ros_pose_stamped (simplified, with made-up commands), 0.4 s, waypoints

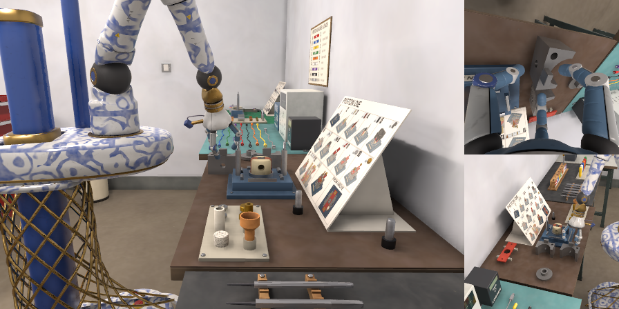R 388 9 95, 20 32 -93, 52 77 38, 64, tips 0 -40 147, 35 20 146, -34 20 147. Base. Camera 179 -1050 337, 22 95 -24, 97 -23 -1
pose: {position: {x: 0.3877, y: 0.0088, z: 0.0945}, orientation: {x: 0.285, y: 0.939, z: 0.185, w: 0.051}}
gripper: {position: 0.0638}
thumb: {thumb_x: 0.0000, thumb_y: -0.0399, thumb_z: 0.1467}
index: {index_x: 0.0350, index_y: 0.0197, index_z: 0.1463}
middle: {middle_x: -0.0343, middle_y: 0.0201, middle_z: 0.1467}
base: {forward: 0.0000, left: 0.0000, turn_left: 0.000}

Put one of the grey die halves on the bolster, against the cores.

pose: {position: {x: 0.3866, y: 0.0027, z: 0.0853}, orientation: {x: 0.159, y: 0.954, z: 0.251, w: 0.040}}
gripper: {position: 0.0637}
thumb: {thumb_x: 0.0000, thumb_y: -0.0396, thumb_z: 0.1468}
index: {index_x: 0.0342, index_y: 0.0194, index_z: 0.1465}
middle: {middle_x: -0.0339, middle_y: 0.0196, middle_z: 0.1467}
base: {forward: -0.0002, left: -0.0001, turn_left: 0.000}
